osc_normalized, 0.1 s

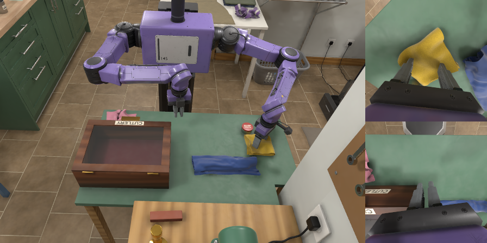R 403 17 122, 0 0 -100, -18 98 0, 15. L 469 394 24, 0 0 -100, 72 -70 0, 63. Base. Camera 1200 9 931, -68 2 -73, -1 100 4

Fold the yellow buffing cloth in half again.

[0.000, 0.000, 0.000, 0.000, 0.000, 0.000, 0.68, 0.000, 0.000, 0.000, 0.000, 0.000, 0.000, -0.34, 0.000, 0.000, 0.000]
